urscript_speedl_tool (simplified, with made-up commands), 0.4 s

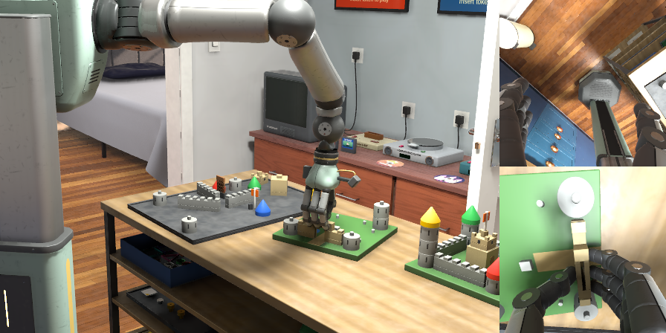R 182 548 1504, -5 100 -8, -57 -9 -82, 10, tips 0 -14 144, 23 13 147, 0 13 146, -23 13 147. L -683 189 1935, 0 100 0, 99 0 -11, 126, tips 0 76 145, 23 -74 147, 0 -74 147, -23 -74 147. Base. Camera 613, 0 26 96, 100 -1 0

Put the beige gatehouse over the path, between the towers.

right: speedl(in_tool([-0.001, 0.001, 0.010, 0.00, 0.00, 0.00]), a=5)
right: rq_move(255)
right: set_thumb([0.000, -0.042, 0.026])
right: set_index([0.000, 0.024, 0.010])
right: set_middle([0.000, 0.023, 0.011])
right: set_ring([0.000, 0.023, 0.011])
left: speedl(in_tool([-0.001, -0.002, 0.000, 0.00, 0.00, 0.00]), a=5)
left: rq_move(0)
left: set_thumb([0.000, 0.000, 0.000])
left: set_index([0.000, 0.000, 0.000])
left: set_middle([0.000, 0.000, 0.000])
left: set_ring([0.000, 0.000, 0.000])
set_base([0.000, 0.000, 0.000])
